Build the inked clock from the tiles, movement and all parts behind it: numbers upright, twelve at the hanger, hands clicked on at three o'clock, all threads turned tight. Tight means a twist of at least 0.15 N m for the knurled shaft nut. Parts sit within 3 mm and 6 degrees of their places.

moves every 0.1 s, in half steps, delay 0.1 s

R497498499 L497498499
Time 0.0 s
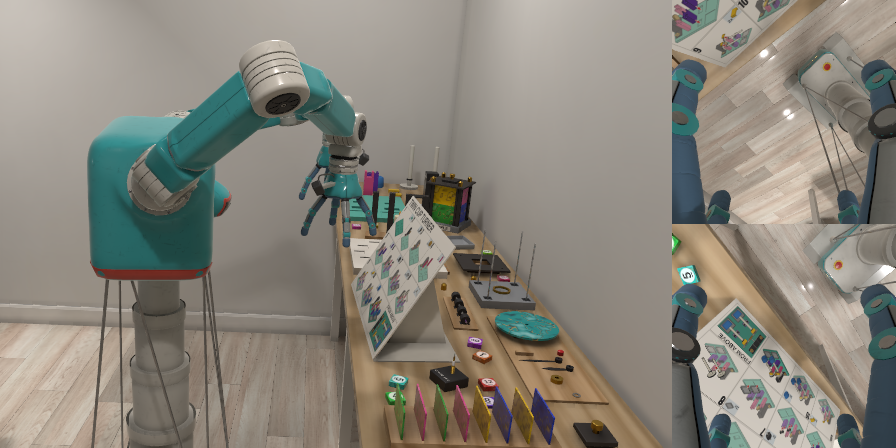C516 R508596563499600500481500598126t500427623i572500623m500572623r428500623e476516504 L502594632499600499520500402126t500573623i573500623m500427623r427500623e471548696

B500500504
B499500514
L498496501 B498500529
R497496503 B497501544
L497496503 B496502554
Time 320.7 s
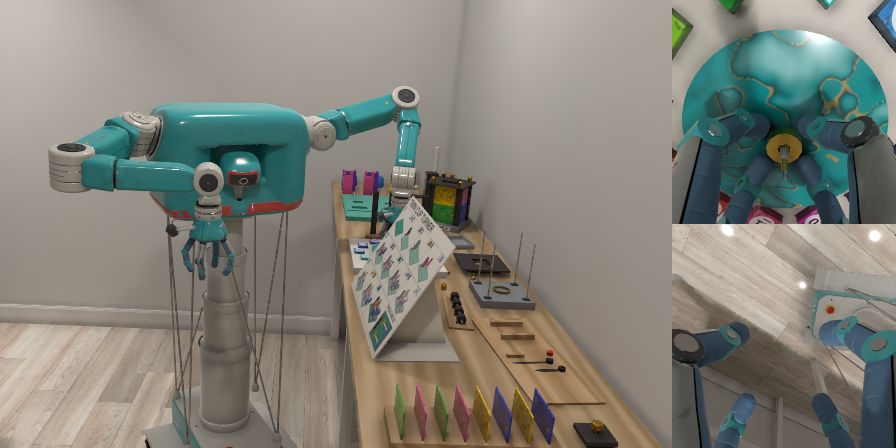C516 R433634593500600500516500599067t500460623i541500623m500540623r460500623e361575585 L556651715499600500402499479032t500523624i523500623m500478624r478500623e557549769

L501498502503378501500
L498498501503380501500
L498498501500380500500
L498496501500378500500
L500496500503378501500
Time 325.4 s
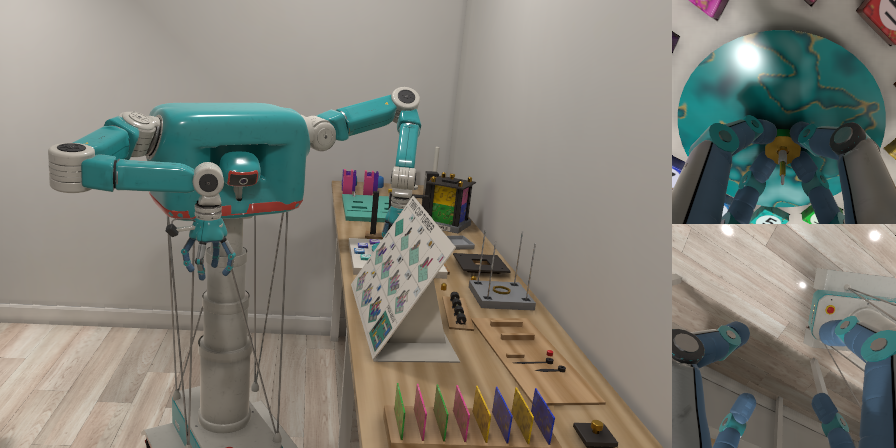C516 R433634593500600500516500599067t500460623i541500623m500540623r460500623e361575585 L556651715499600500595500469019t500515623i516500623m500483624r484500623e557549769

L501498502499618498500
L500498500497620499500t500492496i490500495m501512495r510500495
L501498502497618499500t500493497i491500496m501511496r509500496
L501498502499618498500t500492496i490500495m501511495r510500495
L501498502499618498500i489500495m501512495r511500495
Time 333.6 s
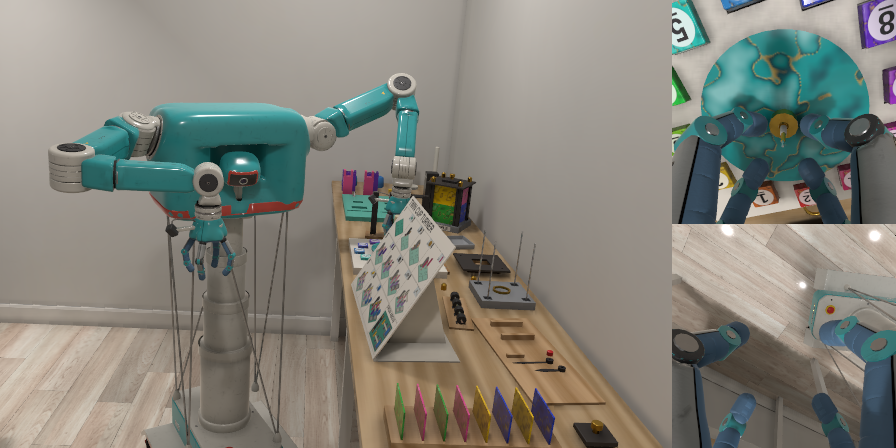C516 R433634592500600500516500599067t500460623i541500623m500540623r460500623e361575585 L556644715500600500449500586036t500525623i525500623m500475623r475500623e553539767

L503492501500498500500
L509472501500490500500
L523448500500478500500e475454496
L546424498500454500500e466446500
L567410497502432499500e464448500
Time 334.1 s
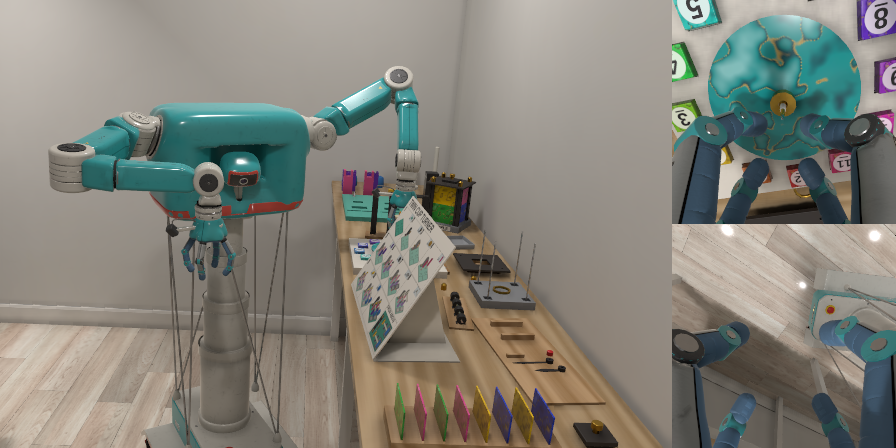C516 R433634592500600500516500599067t500460623i541500623m500540623r460500623e361575585 L562634715500600500434500575036t500525623i525500623m500475623r475500623e549530766

L579408494503420501500e474464499
L585414492501416502500
L585420494500416500500
L581422496502418499500
L567434497502432499500
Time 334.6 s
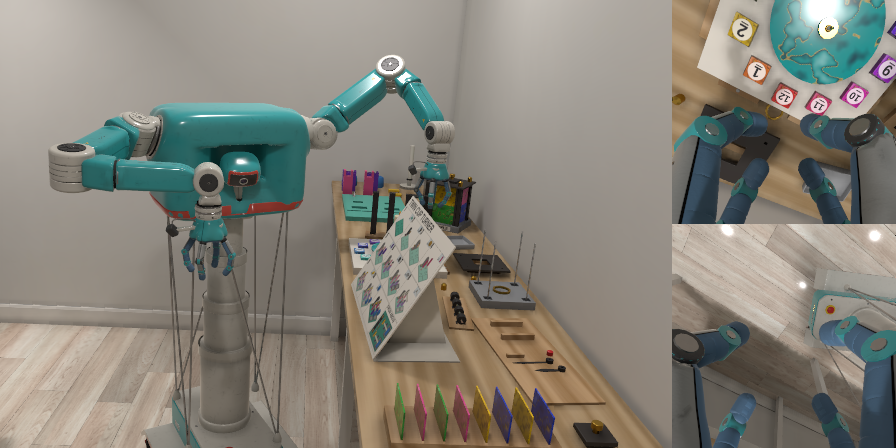C516 R433634593500600500516500599067t500460623i541500623m500540623r460500623e361575585 L583611713500600500400500509036t500525623i525500623m500475623r475500623e545525765

L548452497500450500500
L525476499500474500500
L507492502
hold
hold
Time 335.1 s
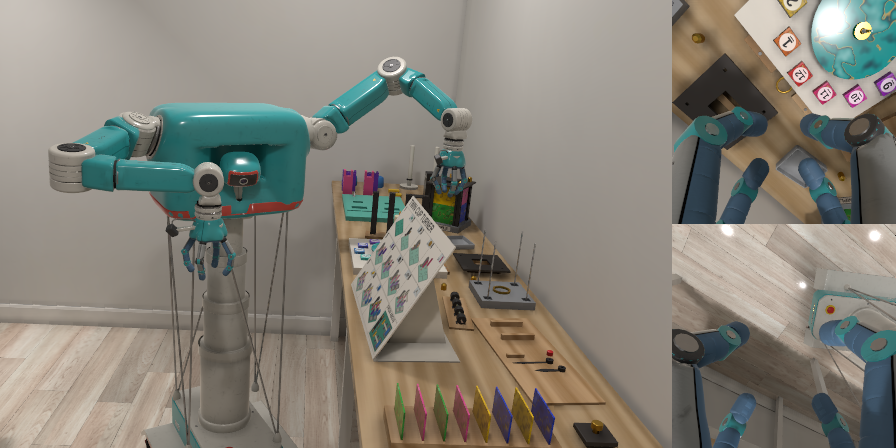C516 R433634593500600500516500599067t500460623i541500623m500540623r460500623e361575585 L590604712500600500401500485036t500525623i525500623m500475623r475500623e546526764

hold
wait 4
B503500498
B511500491
B521500480
L502500493 B532499469
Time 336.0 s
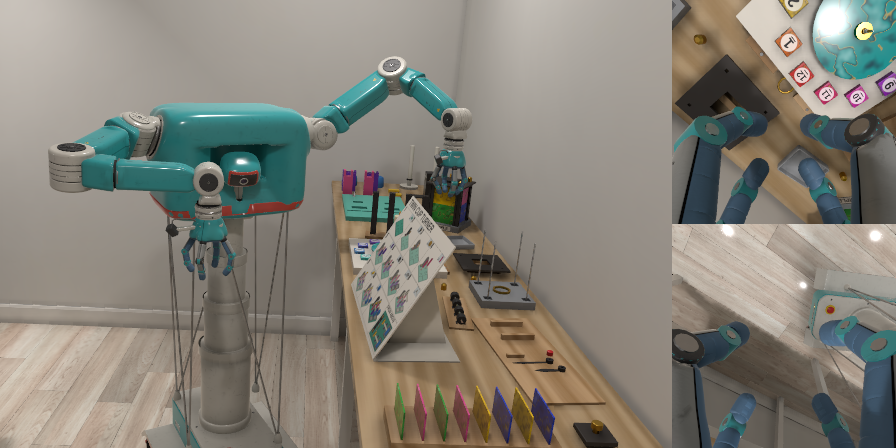C516 R433633590500600500517500599067t500460623i541500623m500540623r460500623e361575582 L591604708500600500401500487036t500525623i525500623m500475623r475500623e550526758

L502500493 B543499459
R499500498 L500500496 B552498453
R499500498 B558497448
B563496444
R497498499 L499496498 B566494444
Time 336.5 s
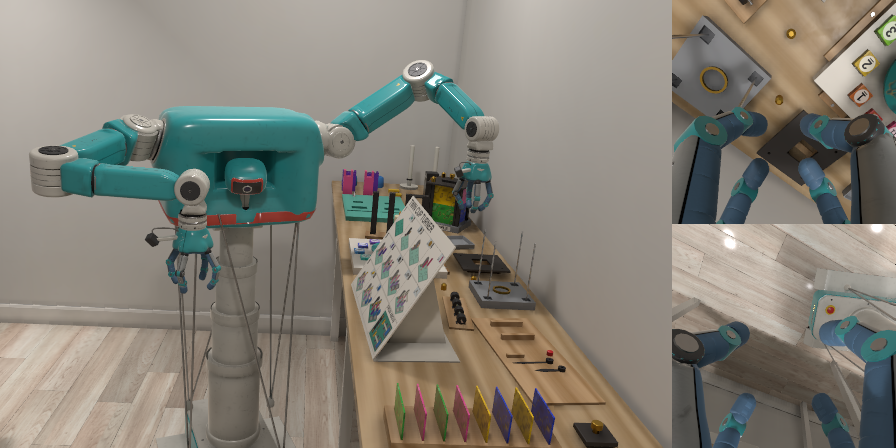C516 R426634567500600500533500595067t500460623i541500623m500540623r460500623e353575570 L602605657500600500400500503036t500525623i525500623m500475623r475500623e570527709

B566494448
B564493455
B559492465
B552491474
R501496502 B544490485
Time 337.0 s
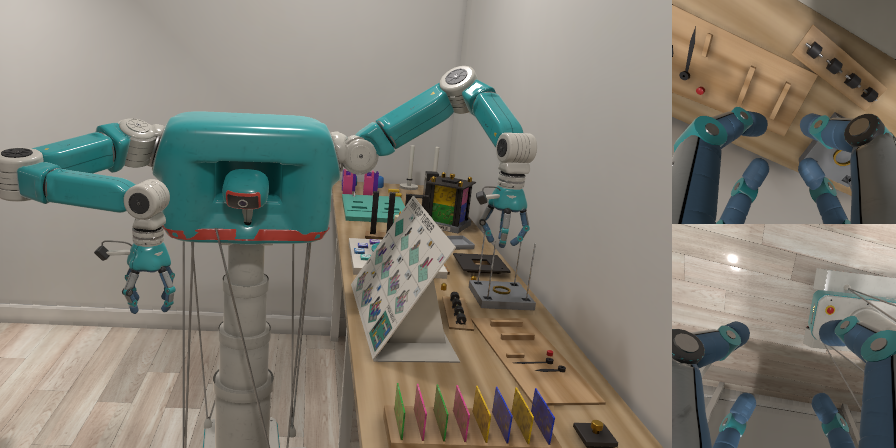C516 R410634539500600500553500584067t500460623i541500623m500540623r460500623e341575560 L602605587500600500403500526036t500525623i525500623m500475623r475500623e584527647

R503496503 L501496508 B535490493
B523489503
B511488512
hold
hold
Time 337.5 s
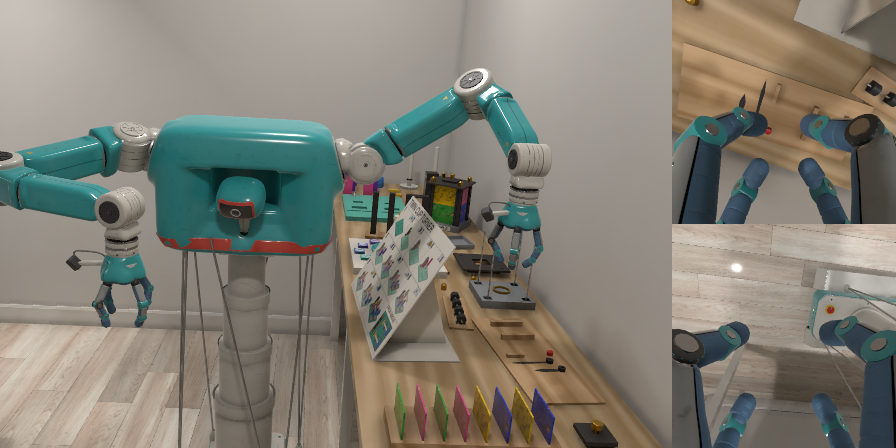C516 R407634527500600500558500582067t500460623i541500623m500540623r460500623e340575551 L601605565500600501405500531036t500525623i525500623m500475623r475500623e585526633

hold
hold
Lt500501501i501500500m500500501r498500501 B500500500
Lt500510503i514500503m500491503r486500504
Lt500526505i540500502m500475505r465500503
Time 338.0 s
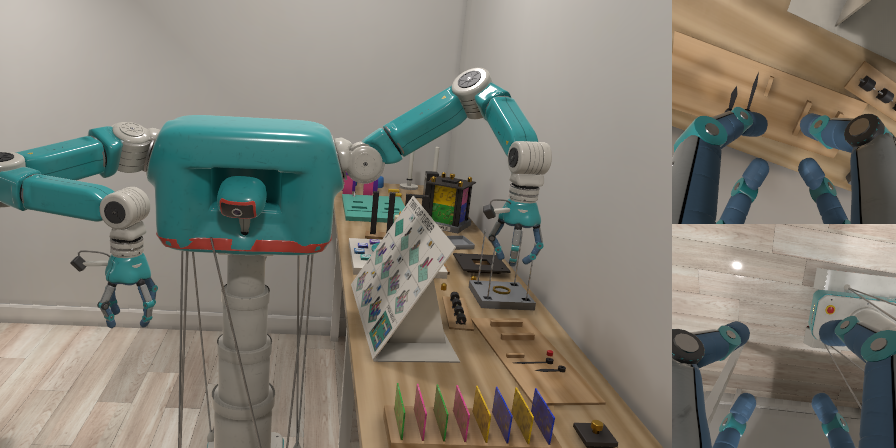C516 R408634527500600500557500582067t500460623i541500623m500540623r460500623e340575551 L601605567500600500405500530037t500525623i525500623m500475623r475500623e585526633

Lt500538502i561500491m500460502r443500493
Lt500536498i554500486m500460498r442500484
Lt500526495i533500487m500473495
Lt500513496
Li510500492r492500494
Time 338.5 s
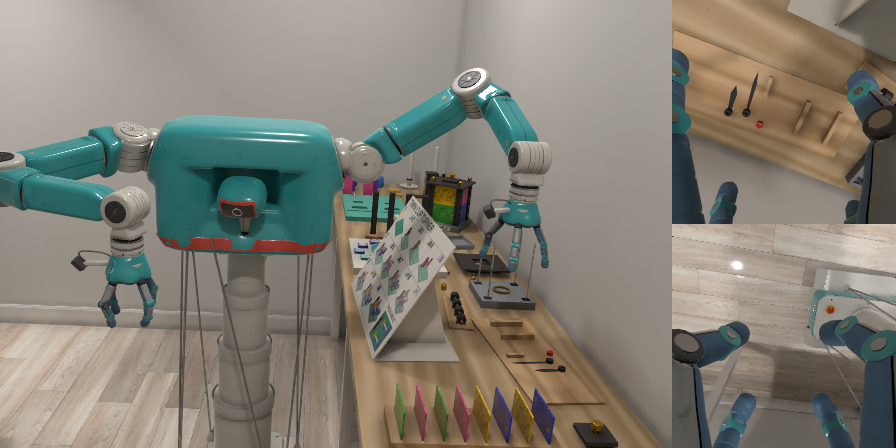C516 R408634527500600500557500582067t500460623i541500623m500540623r460500623e340575551 L602605568500600500405500530126t500570624i588500615m500431625r409500613e585526633

Li506500495r496500496
L504502500500496500500t500493500i505500495m500505499
L516520492500482500500t500487500m500512500
L528536483500470500500
L533544479500464500500t500491500m500511500
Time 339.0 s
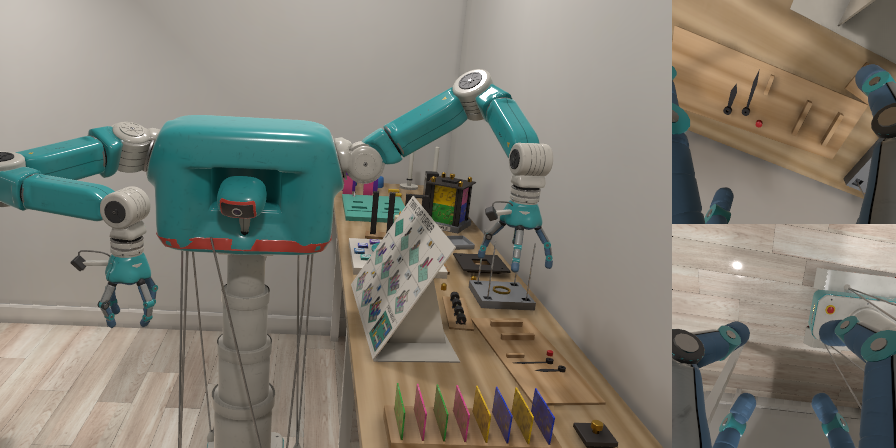C516 R408634527500600500557500582067t500460623i541500623m500540623r460500623e340575551 L604608566500600500402500521114t500563624i593500612m500436624r407500611e588531631

L535544479500462500500t500494500m500511500
L534542481500462500500t500495500m500511500
L541550479499456498500t500495500m500511500
L554568467499442498500t500494500m500511499
L559584457499432498500t500493500m500511496
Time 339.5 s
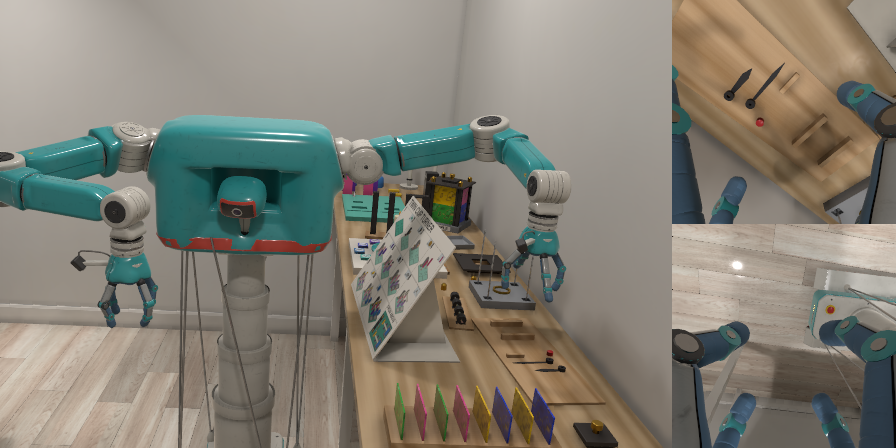C516 R408634527500600500557500582067t500460623i541500623m500540623r460500623e340575551 L613619561500600500401500488091t500554624i592500612m500450623r407500612e598556631

R498498501 L561590456500428500500t500492500m500512493
L558582462500434500500t500492500m500514489
L547562470501448497500t500492498m500512491
L534540481500464496500t500493495m500511494
L516518492499482498500t500491492m500510498
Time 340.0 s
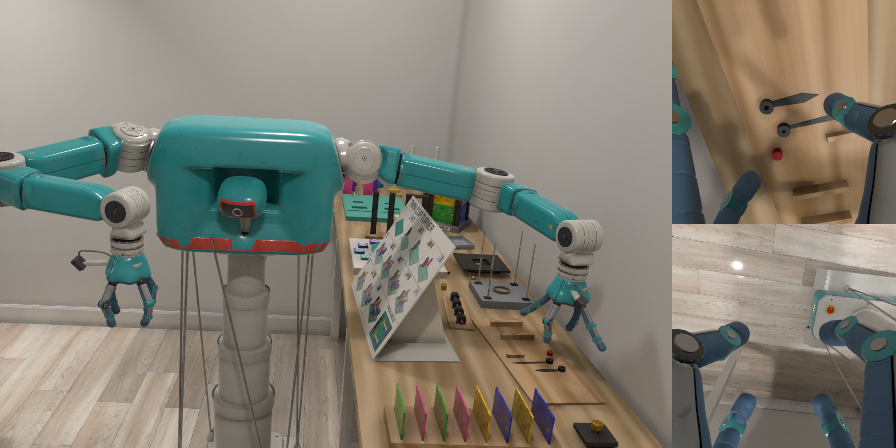C516 R408634527500600500557500582067t500460623i541500623m500540623r460500623e340575551 L629642551499600501427500431059t500542623i592500612m500470612r407500612e596583614

Lt500489489m500506499
Lt500488492m500505500
Lt500491495m500503500
Lt500493499
Lt500495500m500502500
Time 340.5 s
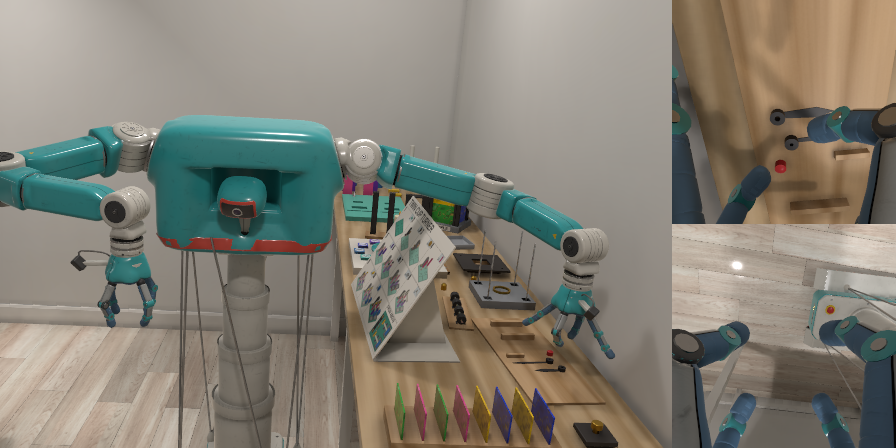C516 R408634527500600500557500582067t500460623i541500623m500540623r460500623e340575551 L630644550500600500431500428035t500527611i592500612m500478611r407500612e596583613

L501496502t500495500
L503494501m500502499
Lt500495497i503500498m500506496r498500498
L501498502t500500499i504500497m500501499r496500497
L499498503t500499500m500499501
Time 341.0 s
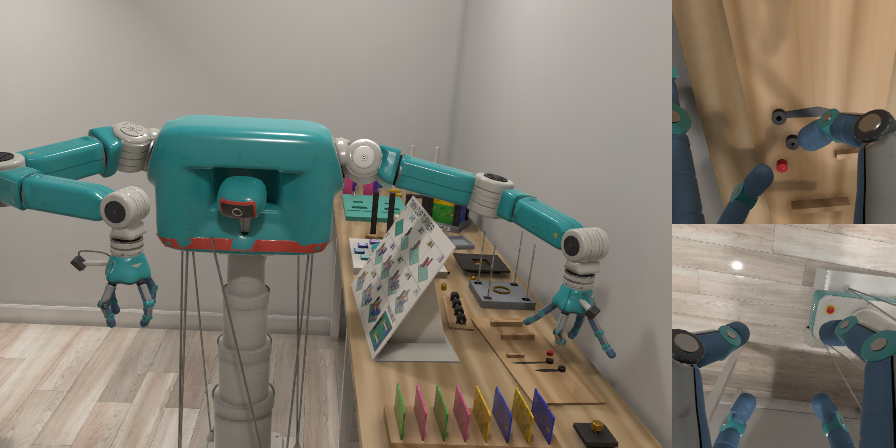C516 R408634527500600500557500582067t500460623i541500623m500540623r460500623e340575551 L631643550500600500431500428027t500521611i593500612m500481610r408500612e596583613

L499498503r495500495
L502516506499494498500r497500497
L503542509499488498500r497500497
L504566511500484500500r498500498
L504576511498484501500r498500498
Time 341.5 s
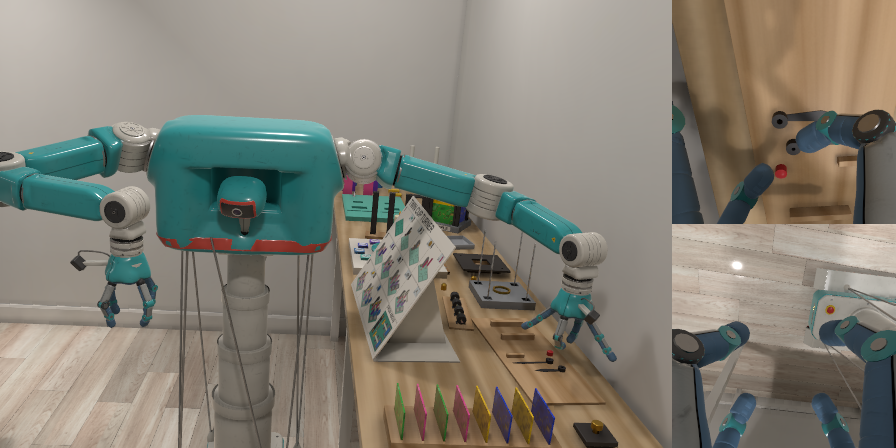C516 R408634528500600500557500582067t500460623i541500623m500540623r460500623e340575551 L631650551500600500435500424026t500520611i595500610m500480611r406500611e595587613

L502564510498490501500
R501498502 L500542506500496500500
L501520502r498500498
L499506498r498500498
Lr498500498
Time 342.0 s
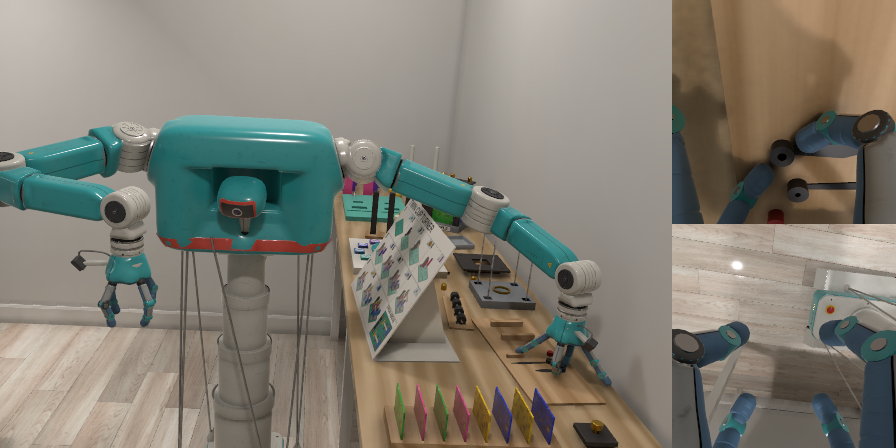C516 R408634528500600500557500582067t500460623i541500623m500540623r460500623e340575551 L632662553500600500440500420026t500520611i595500610m500480611r405500609e594592612

hold
Lt500498500m500503500
L499500498t500495500m500505500r499500499
L500500496
Lt500496500m500505500
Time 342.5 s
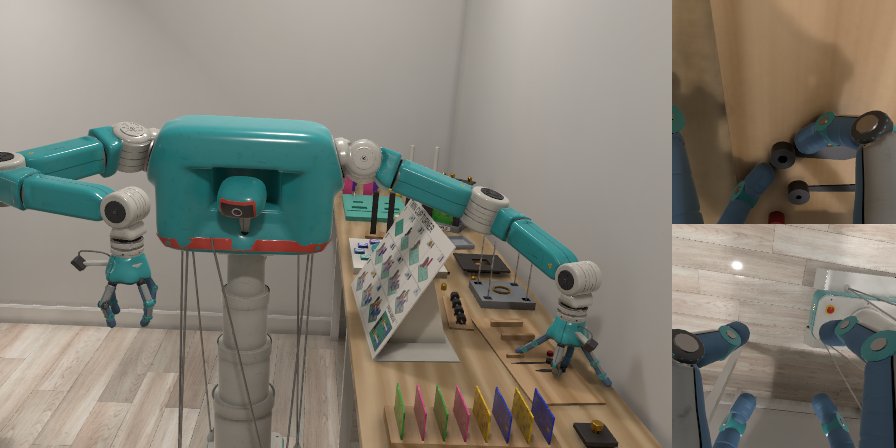C516 R408634528500600500557500582067t500460623i541500623m500540623r460500623e340575551 L632662553500600500440500420023t500518611i595500610m500482611r404500609e594592611

Lt500496500m500504500
Lt500501500m500501500
Lt500499499i500500499m500504498r501500501
Lt500497497i498500502m500506496r503500503
Lt500495497i495500504m500508495r507500506
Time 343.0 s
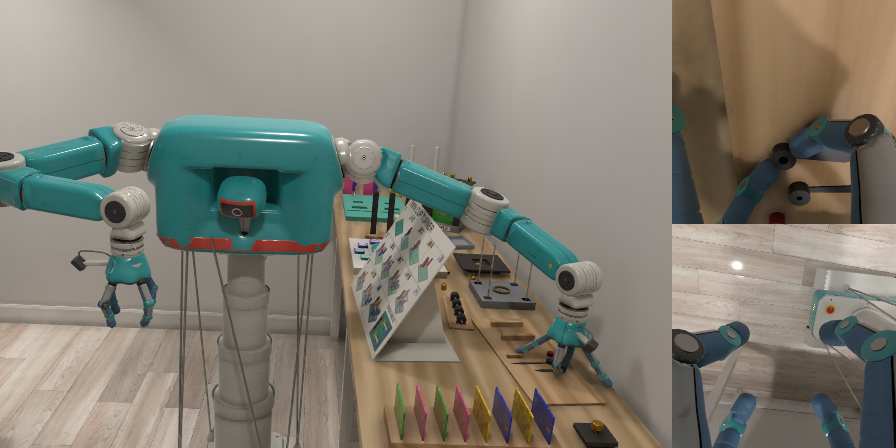C516 R408634528500600500557500582067t500460623i541500623m500540623r460500623e340575551 L632662552500600500440500420014t500515610i594500610m500487610r404500608e594592611

L500492500i494500504
L500482500i494500504r507500506
L501466502i494500504m500505497r507500505
L501452502t500497499i494500504m500504498r506500505
L496422506500496500500t500499500i494500503m500502499r504500502
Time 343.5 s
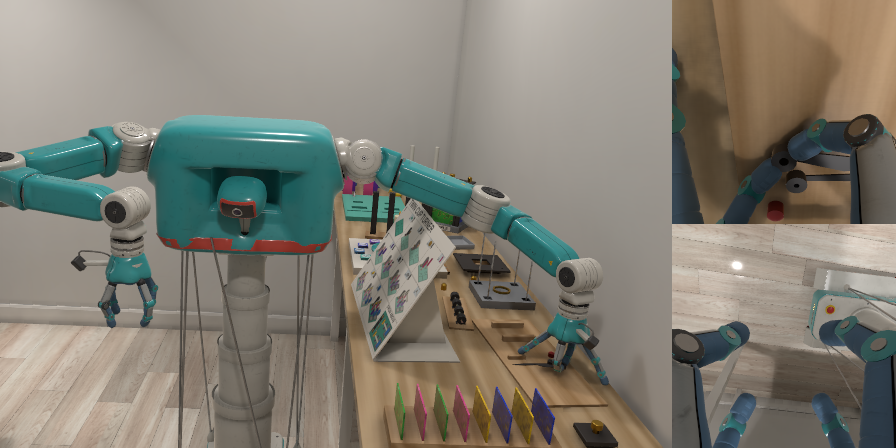C516 R408634528500600500557500582067t500460623i541500623m500540623r460500623e340575551 L632659552500600500440500420012t500513610i587500616m500488610r410500614e594591612

L484394510500492500500i497500502r503500502
L465384521500484500500r501500501
L444390533500474500500t500498499i501500499m500503499r502500501
L432396540501466502500t500497499m500504498r501500500
L428400541499464503500t500497498i499500500m500505497r500500499e496388559
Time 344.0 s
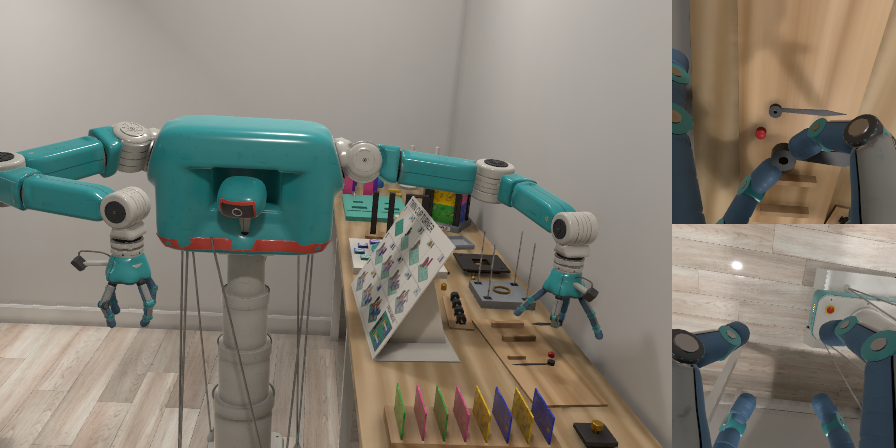C516 R408634528500600500557500582067t500460623i541500623m500540623r460500623e340575551 L623631557501600500452500412012t500514610i582500619m500488610r416500618e599568626

L437414536499470503500t500496498i497500502m500506497r503500501e482374539
L448434528501478502500t500496497i496500502m500507496r506500503e460352508
L456444520501482502500t500497498i495500503m500506497r505500503
L461444521501480502500t500496498i496500502m500507496r505500503
L463446522501482502500t500497498m500506496r504500502
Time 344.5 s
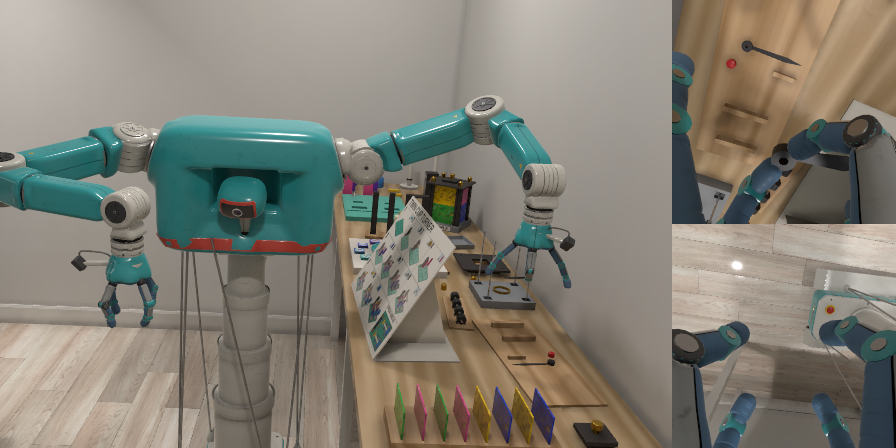C516 R408634527500600500557500582067t500460623i541500623m500540623r460500623e340575551 L607612564500600500474500403011t500513610i578500621m500488610r420500620e588532630

R501496502 L467452521500484500500t500499499i499500500m500503498r502500501
L481470511500490500500i503500498r498500499
L493490505i505500497r495500498
Li506500497r495500497
Li505500498r496500498
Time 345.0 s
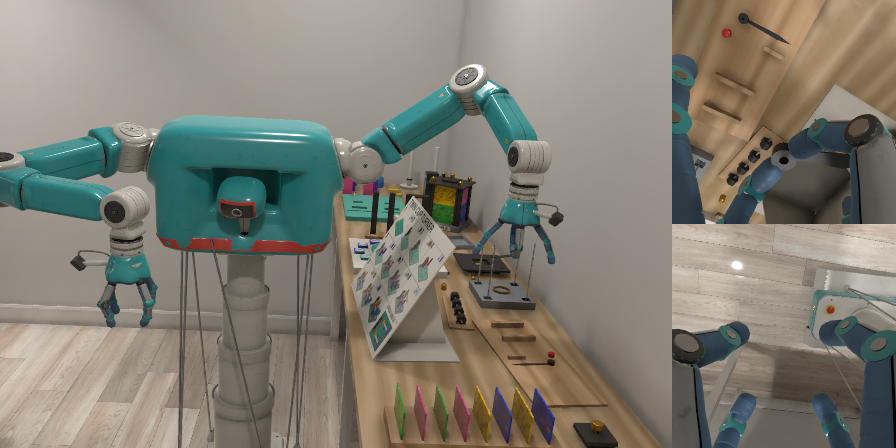C516 R408634527500600500557500582067t500460623i541500623m500540623r460500623e340575551 L601604567500600500484500401012t500514610i579500620m500488610r420500620e583524632

B499500501
B493500505
B483500514
B472500525
R501494508 L500494511 B462500534
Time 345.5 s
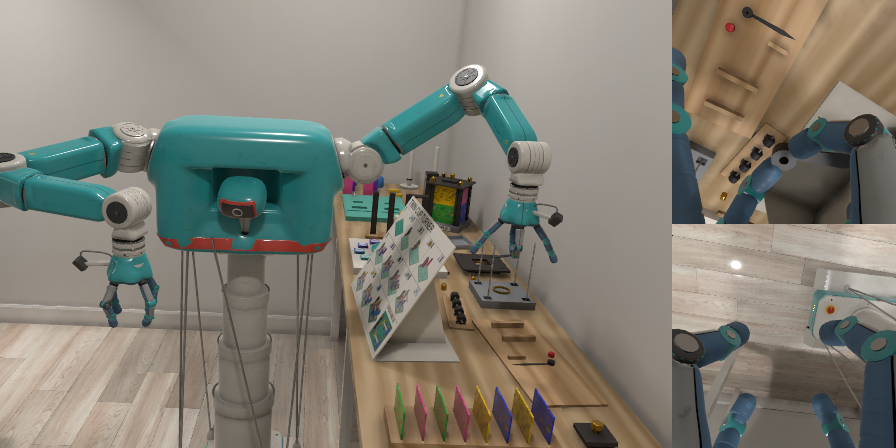C516 R409634529500600501556500583067t500460623i541500623m500540623r460500623e341575553 L602605572500600501485501401012t500514610i584500618m500488610r417500618e583524637

Lr499500499 B453500543
L501496504 B445500551
R501496502 B439501557
B435501564
L500498504 B433501571
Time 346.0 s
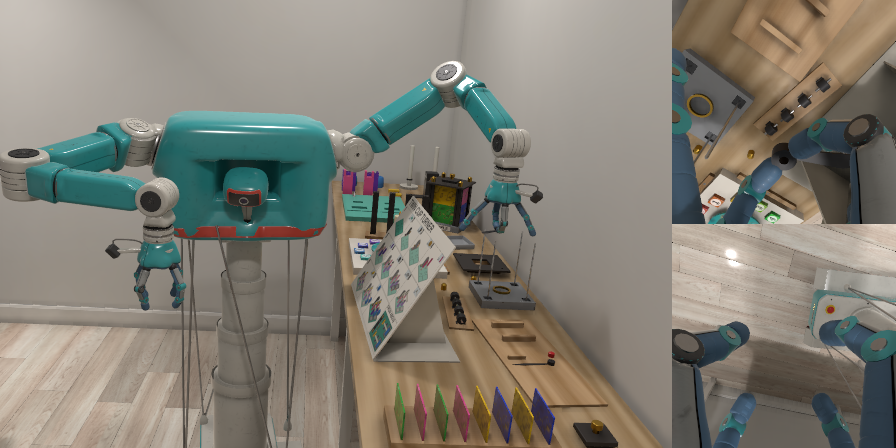C516 R418634555500600500543500590067t500460623i541500623m500540623r460500623e348575569 L603604624500600500499500400012t500514610i584500618m500488610r416500617e573524691

R501498502 L500498504 B435501574
B438501577
B443500575
B450501568
B458502561
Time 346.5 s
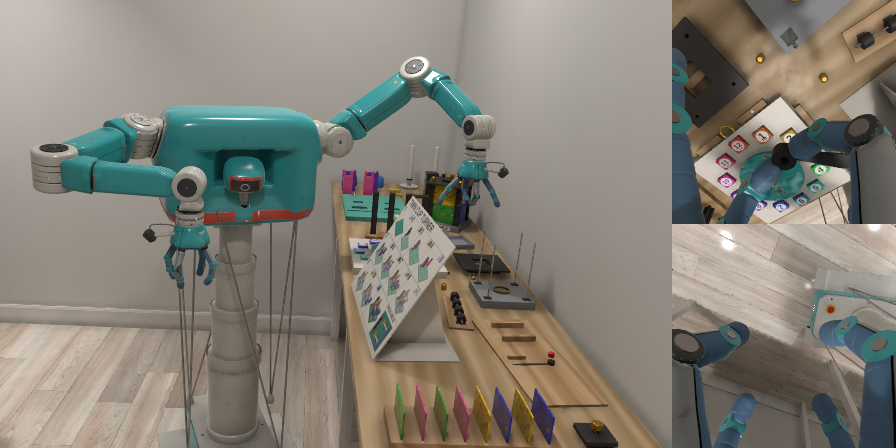C516 R426634581500600500529500596067t500460623i541500623m500540623r460500623e354575582 L597604680500600500515500401012t500514610i584500618m500488610r416500617e560524735

B468502553
R499498498 B480502544
L500498496 B491502532
R501500497
L500500496
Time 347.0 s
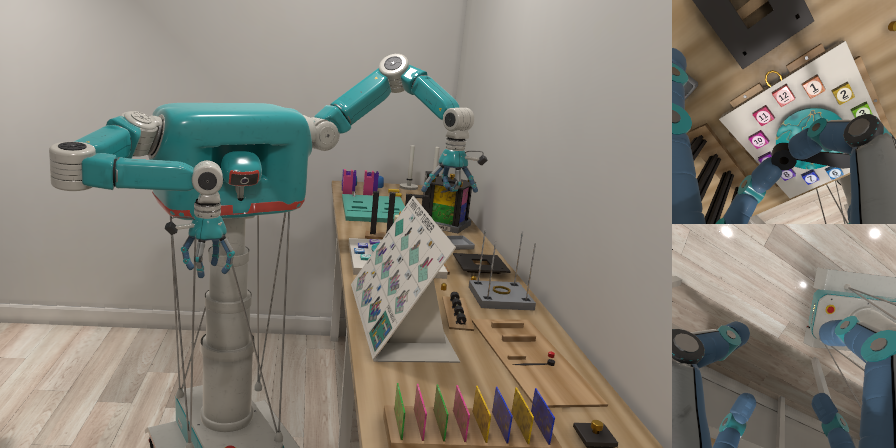C516 R433634595500600500517500599067t500460623i541500623m500540623r460500623e362575587 L592604713500600500527500404012t500514610i584500618m500488610r416500617e547524764

R496498500 L497498497
L497496503
hold
hold
hold
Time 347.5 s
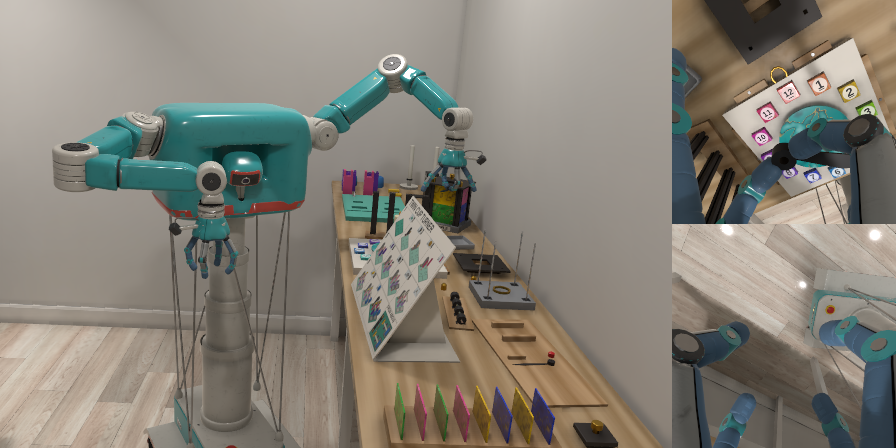C516 R434634595500600500516500599067t500460623i541500623m500540623r460500623e362575587 L591604714500600500528500404012t500514610i584500618m500488610r416500617e547524764

hold
hold
B500500500
L499498503
L498500507500496500500
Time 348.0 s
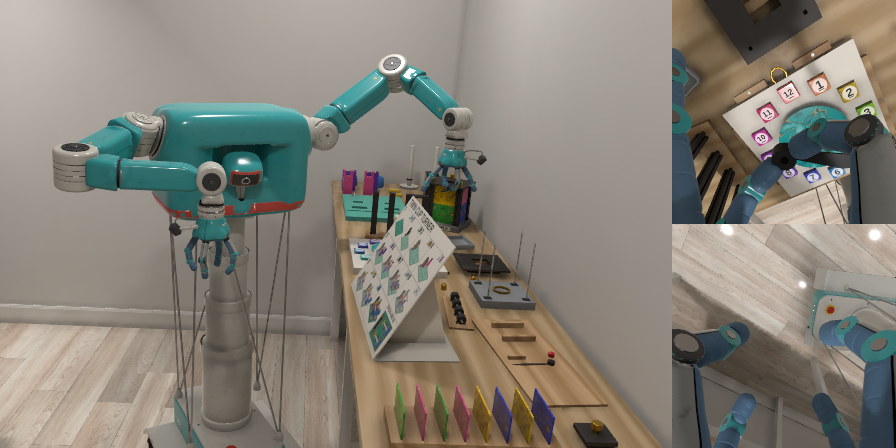C516 R434634595500600500516500599067t500460623i541500623m500540623r460500623e362575587 L591604714500600500528500404012t500514610i584500618m500488610r416500617e547524765

L498504511500494500500e499504509
L497508514500492500500e499508515
L494510519500490500500e498508518
L491512522500486500500e496506518
L489516523500484500500e495508521
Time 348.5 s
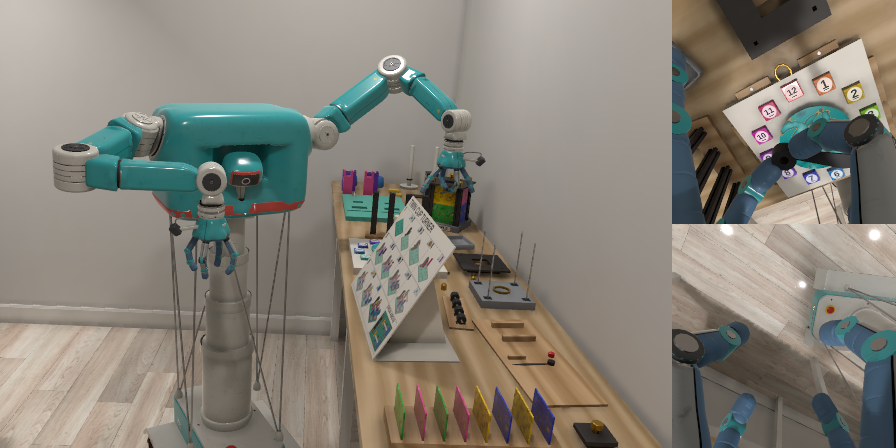C516 R434634594500600500516500599067t500460623i541500623m500540623r460500623e363575587 L591607718500600500535500406012t500514610i584500618m500488610r416500617e546526768

L486522524500484500500e496510523
L484526525500482500500e494512525
L479528523500480500500e497516527
L475532520500480500500e497518527
L471536515500482500500e499522526
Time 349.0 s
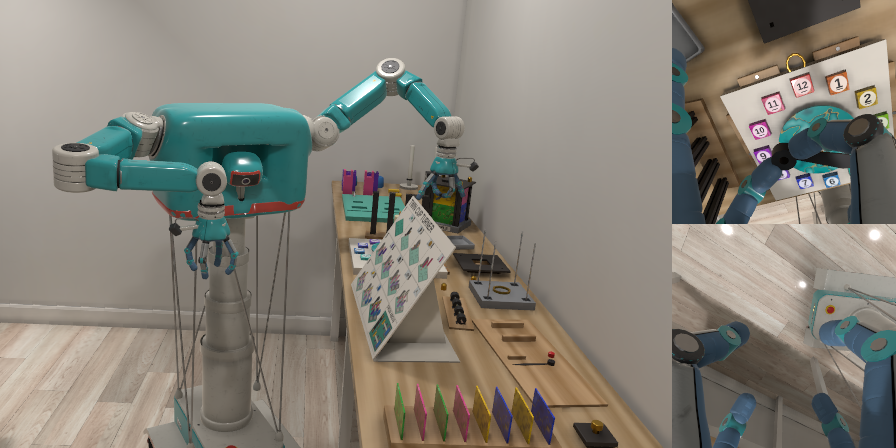C516 R434634594500600500516500599067t500460623i541500623m500540623r460500623e363575587 L587613724500600500549500413012t500514610i584500618m500488610r416500617e545528773

L467538510500482500500e502524523
L463536505500482500500e503526520
L461536497500484500500e506528517
L459534492500486500500e509530512
L457532488500488500500e510528509
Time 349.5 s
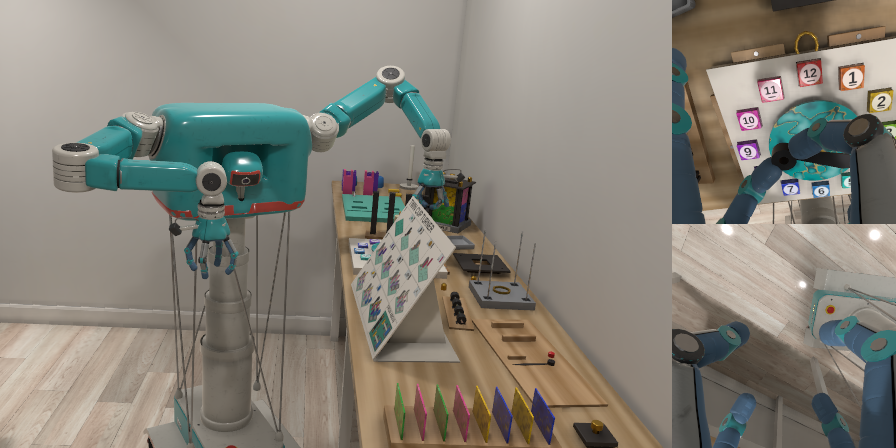C516 R434634594500600500516500599067t500460623i541500623m500540623r460500623e363575587 L578624726500600500563500422012t500514610i584500618m500488610r416500617e546535779

L458528485500490500500e511528507
L458524484500492500500e513528501
L459520481500492500500e513524500
L461516480500494500500e513522495
L463512481500494500500e512520493
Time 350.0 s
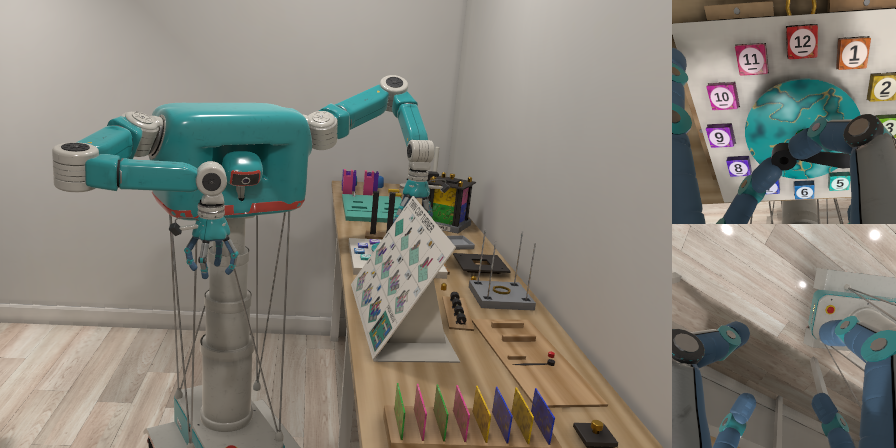C516 R434634594500600500516500599067t500460623i541500623m500540623r460500623e363575587 L567632721500600500570500429012t500514610i584500618m500488610r416500617e549542781

L467510485e512516491
L469508486500496500500e512512491
L474504488e510510492
L481502490500498500500e508508493
L485502493e506506493
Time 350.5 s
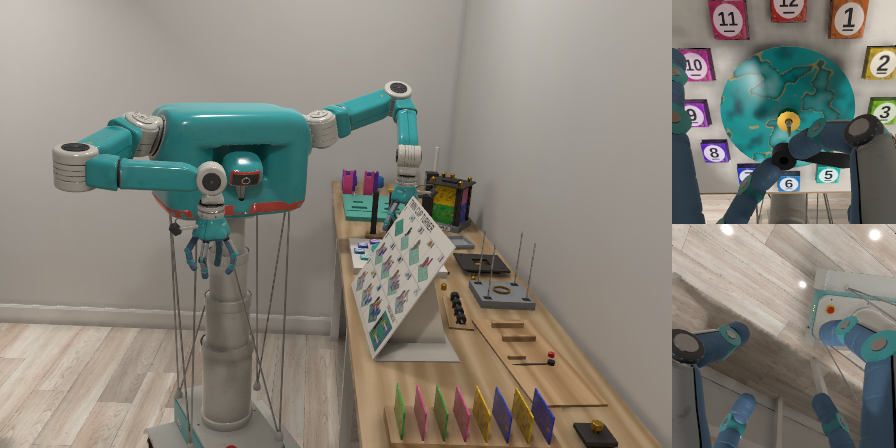C516 R434634594500600500516500599067t500460623i541500623m500540623r460500623e363575587 L558635716500600500573500432012t500514610i584500618m500488610r416500617e552546778

L488500496
hold
hold
L498498501
hold
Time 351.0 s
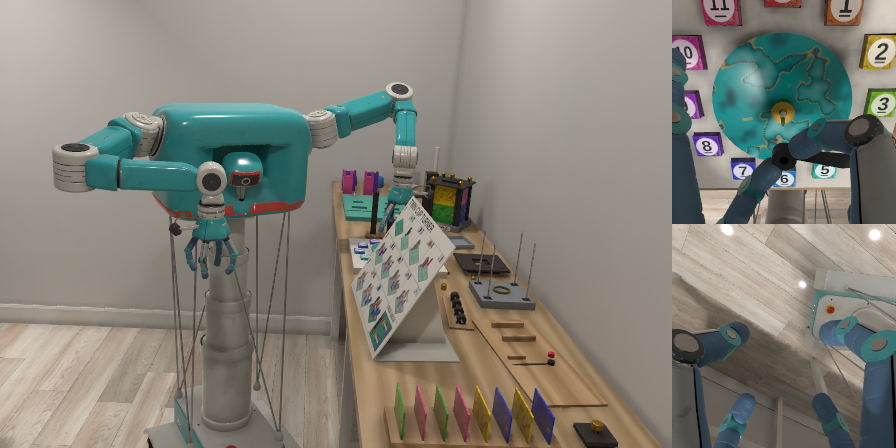C516 R434634594500600500516500599067t500460623i541500623m500540623r460500623e363575587 L556636715500600500573500432012t500514610i584500618m500488610r416500617e552547778

hold
L494508502500496500500
L490520502
L492528501500496500500
L496528501
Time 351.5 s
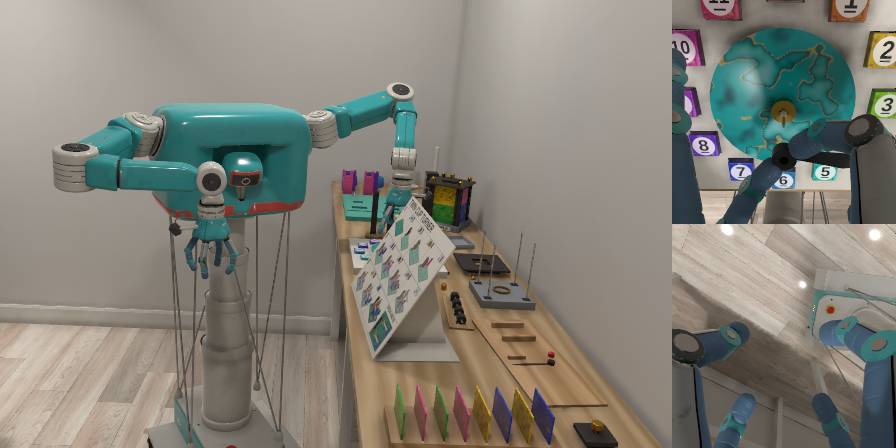C516 R434634594500600500516500599067t500460623i541500623m500540623r460500623e363575587 L555639715500600500575500434012t500514610i584500618m500488610r416500617e554547776

L498518501500500500500
hold
hold
hold
L503502503500484500500
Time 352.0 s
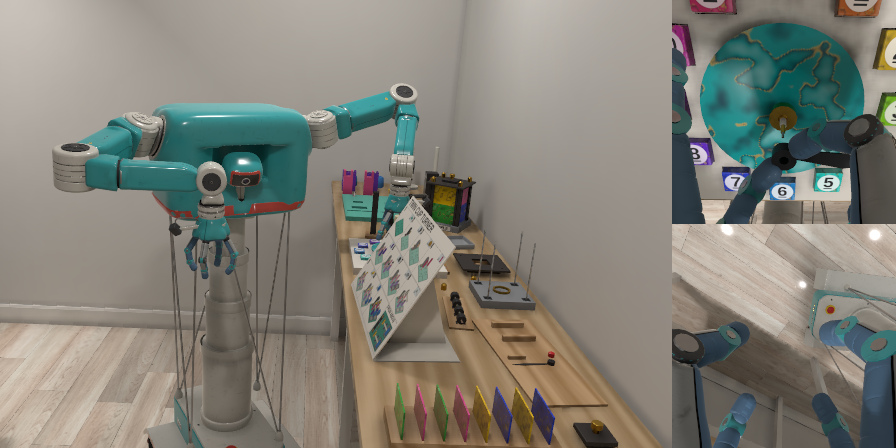C516 R434634594500600500516500599067t500460623i541500623m500540623r460500623e363575587 L554642715500600500575500434012t500514610i584500618m500488610r416500617e555547774

L505508502500472500500
L503516503500478500500
L501522502500490500500
L498526501
L498524501
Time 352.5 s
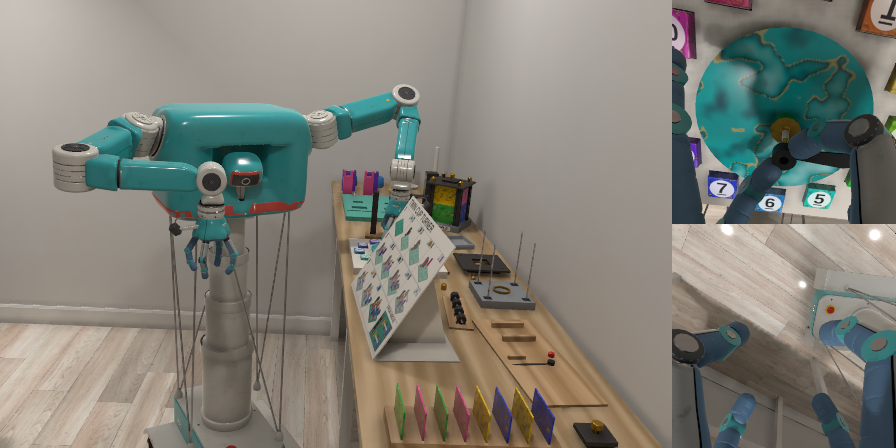C516 R434634594500600500516500599067t500460623i541500623m500540623r460500623e363575587 L555648716500600500584500446012t500514610i584500618m500488610r416500617e557548771

L498524501
L498522501
L501512502
hold
L499498503
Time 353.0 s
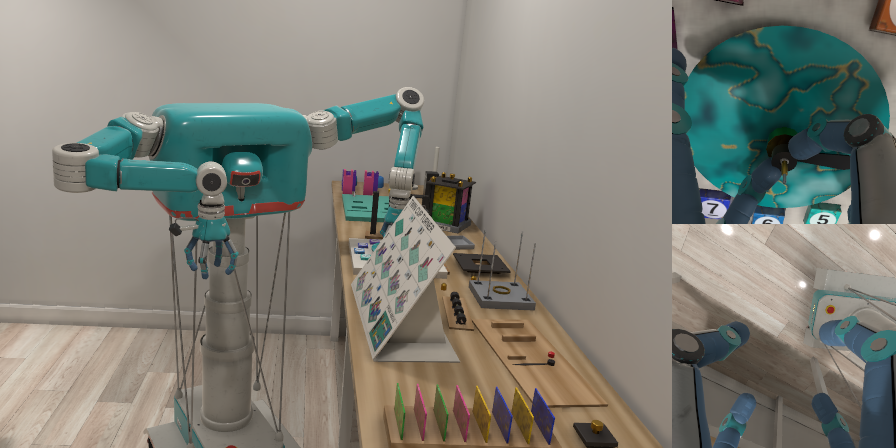C516 R434634594500600500516500599067t500460623i541500623m500540623r460500623e363575587 L555652716500600500584500446012t500514610i584500618m500489610r416500617e559549768

hold
Lm500502499
Lt500499500m500501500
Lt500501500m500499500
Lt500502500m500498500
Lt500503500m500497500
hold
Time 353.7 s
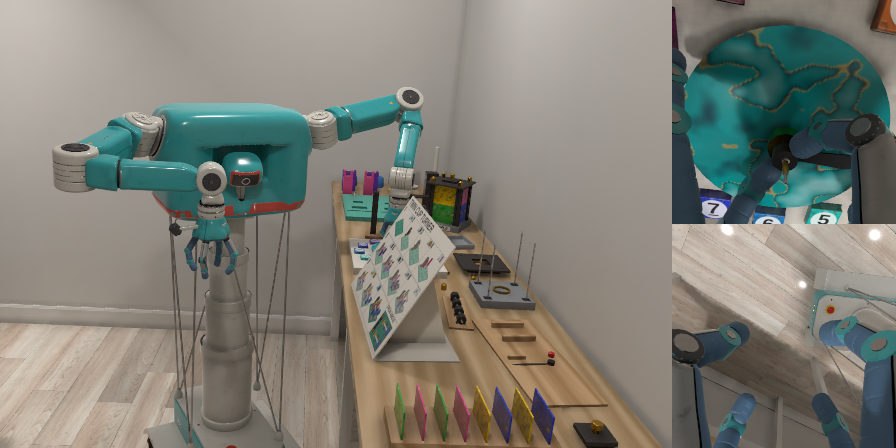C516 R434634594500600500516500599067t500460623i541500623m500540623r460500623e363575587 L555652716500600500584500446015t500515610i584500618m500487610r416500617e559549768

hold
Lt500499500i505500497m500497500r495500497
L500496500t500500501i509500494r492500495
L500482500i509500493m500498501r491500494
L502468499r493500494
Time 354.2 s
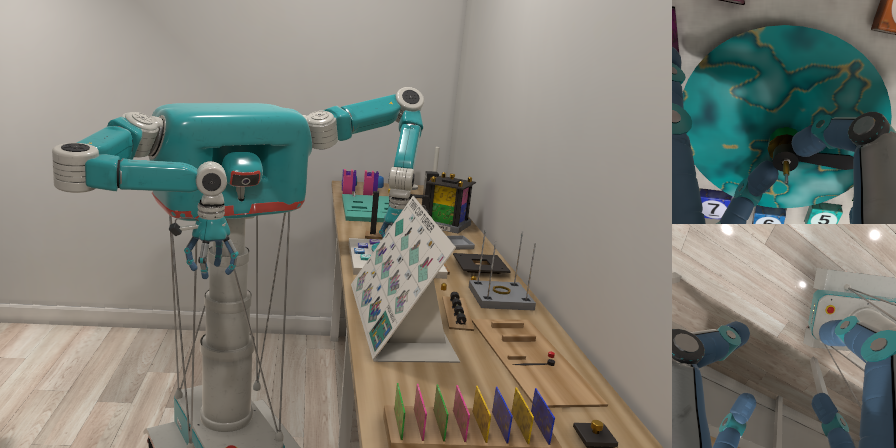C516 R434634594500600500516500599067t500460623i541500623m500540623r460500623e363575587 L555652716500600500584500446019t500517611i589500614m500484610r410500614e559549769

L501464502i503500497m500499501r495500496
L501466502i506500494
L500478500
hold
Li506500495
